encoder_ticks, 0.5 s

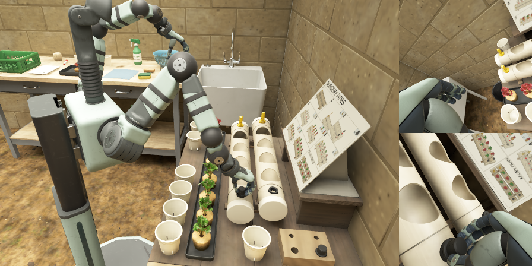R joints 142 2 -45 131 -32 20 -6, 414 -400 133, 2 3 -100, 91 -41 1, 22, tips 12 21 105, 18 57 106, 3 54 106, -10 49 102. L joints 164 21 59 85 78 -35 -32, 467 150 482, 0 0 -100, -100 0 0, 81, tips 13 10 103, 18 -89 104, 3 -90 105, -11 -90 102. Torso joints 708. Base. Camera -118 -952 796, 47 73 -50, 84 -54 0
3661,2067,1532,3539,1682,2275,1979,22,12,21,105,18,57,106,3,54,106,-10,49,102,3910,2292,2723,3014,2935,1651,1683,81,13,10,103,18,-89,104,3,-90,105,-11,-90,102,708,0,0,2048

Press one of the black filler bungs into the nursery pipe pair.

3708,2082,1477,3453,1691,2152,2015,43,13,10,104,18,68,105,3,68,105,-10,64,102,3909,2290,2723,3012,2934,1650,1683,81,13,10,103,18,-89,104,3,-89,105,-11,-90,102,708,0,0,2048
